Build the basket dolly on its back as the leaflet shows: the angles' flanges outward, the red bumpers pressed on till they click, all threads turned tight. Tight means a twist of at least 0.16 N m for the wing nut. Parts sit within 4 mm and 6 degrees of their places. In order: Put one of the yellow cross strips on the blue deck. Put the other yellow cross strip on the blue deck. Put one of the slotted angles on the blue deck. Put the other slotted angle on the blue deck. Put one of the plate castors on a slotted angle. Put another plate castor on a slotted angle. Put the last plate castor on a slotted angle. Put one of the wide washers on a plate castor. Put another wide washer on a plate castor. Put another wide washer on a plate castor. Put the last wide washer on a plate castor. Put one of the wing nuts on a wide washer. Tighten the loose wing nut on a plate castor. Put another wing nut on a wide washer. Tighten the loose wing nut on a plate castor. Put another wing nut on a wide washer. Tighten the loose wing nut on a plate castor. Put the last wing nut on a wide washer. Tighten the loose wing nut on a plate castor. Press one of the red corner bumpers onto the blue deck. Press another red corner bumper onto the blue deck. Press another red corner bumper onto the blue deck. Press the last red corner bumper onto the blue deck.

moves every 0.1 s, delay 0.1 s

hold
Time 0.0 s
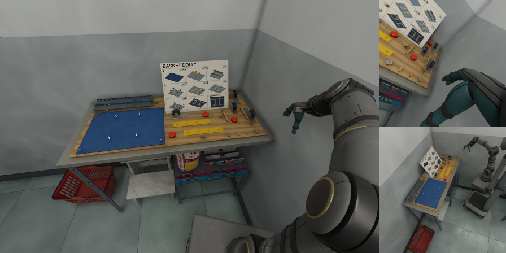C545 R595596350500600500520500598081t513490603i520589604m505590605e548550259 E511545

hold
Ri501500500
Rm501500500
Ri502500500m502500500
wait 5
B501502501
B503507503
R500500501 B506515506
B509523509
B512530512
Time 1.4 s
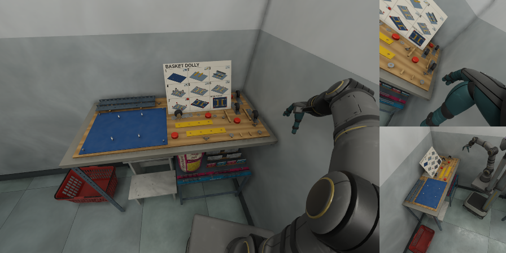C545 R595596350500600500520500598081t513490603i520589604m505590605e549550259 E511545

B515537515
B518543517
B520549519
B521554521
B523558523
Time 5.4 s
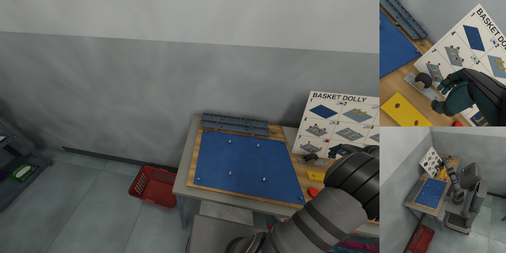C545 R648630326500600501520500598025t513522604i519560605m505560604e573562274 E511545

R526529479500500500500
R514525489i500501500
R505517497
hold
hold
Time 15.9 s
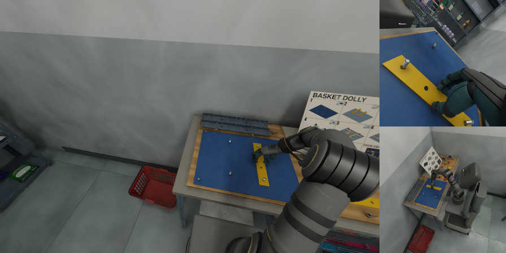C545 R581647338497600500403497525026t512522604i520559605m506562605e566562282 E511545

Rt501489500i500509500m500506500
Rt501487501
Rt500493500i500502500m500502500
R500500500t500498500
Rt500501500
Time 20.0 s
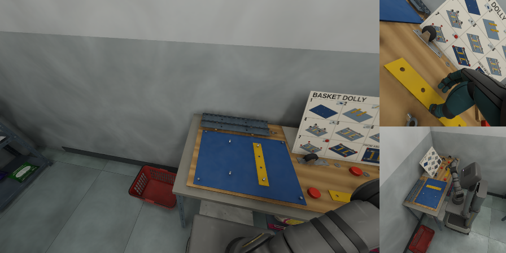C545 R666646297500600501520499598035t513516604i520564605m506564605e590573268 E511545

R500511501t500504500i500498500m500498500
R500506501t500495500i500502500m500502500
Rt499491501m500504501
Rt499490501
Rt499490501
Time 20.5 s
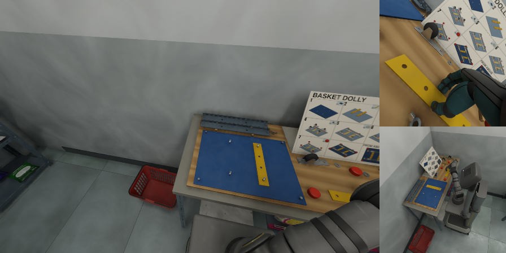C545 R667649297501600501520499598028t513522603i520562605m505562605e591574268 E511545

Rt500489502
R500504499t500488502
R500497498t500488502
R500488498t500487502
R500478500500501500500t500497500
R499475501t500504500
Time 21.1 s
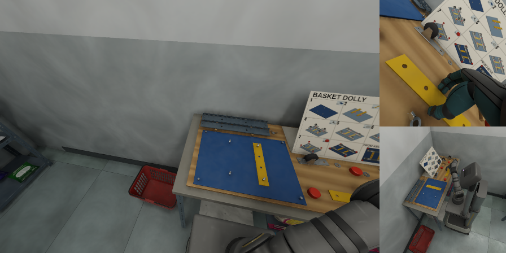C545 R666647297500600501520499598040t513510605i520562605m505563605e591574268 E511545

R499483501t500506499
hold
Rt500503500
hold
Rt500501500
hold
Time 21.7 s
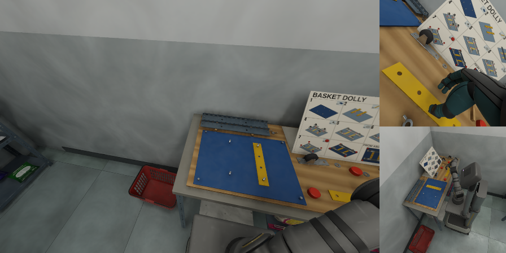C545 R666641297500600501521499598034t513516605i520562605m505563605e589572268 E511545

R497506501500499500500
R495512502
R495518502
R497520501
R499518500
R500513500
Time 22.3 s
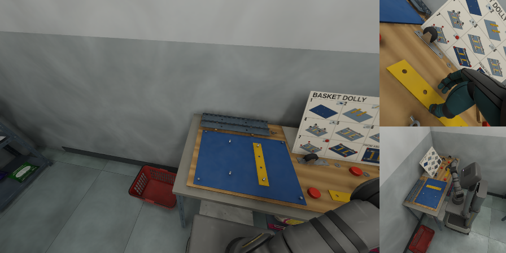C545 R665646297500600501520499598034t513516605i520562605m505563605e589572268 E511545

R500507501
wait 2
Rt500505499i500498500m500497499
Rt501508499i500497500m500496499
R500502500
hold
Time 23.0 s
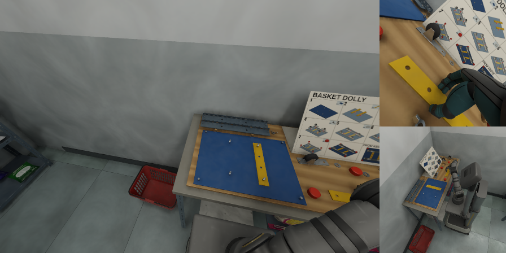C545 R665649297501600501520499598033t513517604i520562605m505562605e590573268 E511545

Rt500506499
hold
hold
R500501501
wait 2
Rt501506500i500497500
Rm500497500
R500502500t501505500
Rt501506499i500497499m500497499
Rt501507499m500496499
Rt501508498i500497499
hold
Rt501510498i499497500m500494499
hold
Rt501512497i499496499m500493498
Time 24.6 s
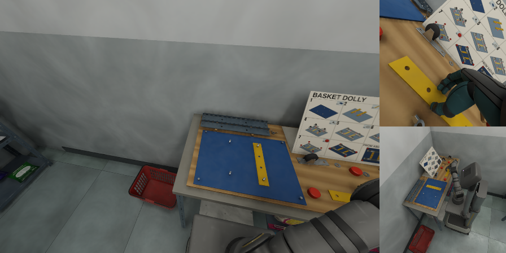C545 R665649297501600501520499598027t513520604i520559605m505560605e590573268 E511545

hold
Rt501514496i500495499m500492497
Rt501515496
Rt501517495i499494498m500491497
hold
Rt502519495i499493499m499490497
hold
Rt502521493i499492498m499489496
R500501500
R500496500t502523493i500491498m500488496
R499489501500499500500t503524492i500490498
R492481502500495500500
R484475503500489500500t503525491i499489497m499486495
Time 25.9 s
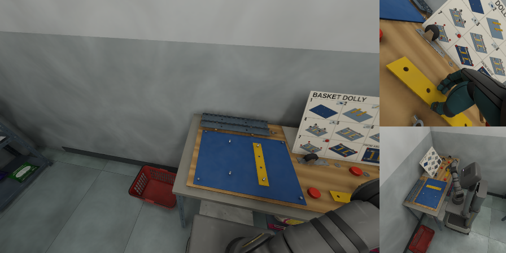C545 R664647297500600501519499598026t512521604i520558605m506561606e589573268 E511545

R471473506500484500500t504526490
R461474509500481500500
R453477512500481500500t504528489i498488496m499485494
R450480513500481500500
R449483514500481500500
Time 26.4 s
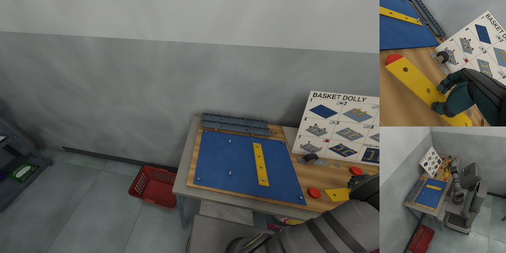C545 R650636300501600501494499600026t511521604i520558605m506561606e582565267 E511545

R449485515500481500500
R449487516500482501500
R448488517500482501500
R448489518500482501500
R449491518500482500500
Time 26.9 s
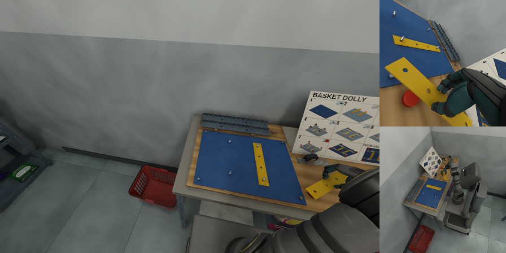C545 R627630307500600501466499594026t511521604i519558605m506561606e569556265 E511545

R449492519500483500500
R449493519500483500500
R449494520500483500500
R450495520500483500500
R450496521500483501500
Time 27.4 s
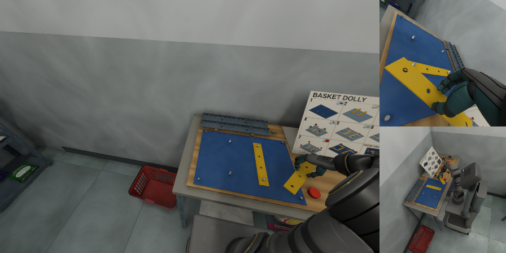C545 R604628316500600501443499582026t511521604i519558605m506561606e559552261 E511545

R450497521500483501500
R451498522500483500500
R451500522500484500500
R451501523500484500500
R451502523500483501500
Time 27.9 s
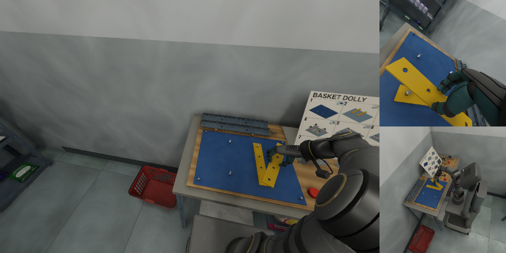C545 R581627325500600501423499564026t511521604i519558605m506561606e552550260 E511545

R452503524500483501500
R452504524500483500500
R452506524500483500500
R453507524501482500500
R457510524501482501500
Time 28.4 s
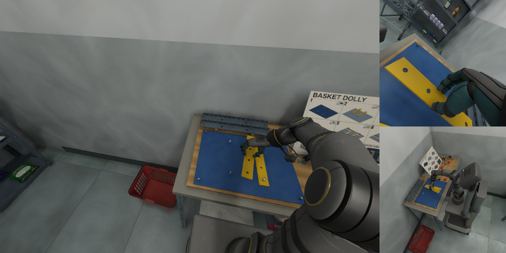C545 R559629336500600500409500541026t511521604i519558605m506561606e551551264 E511545

R462513522501482501500
R473517515500486500500
R485518509500490500500
R495513503500495500500
hold
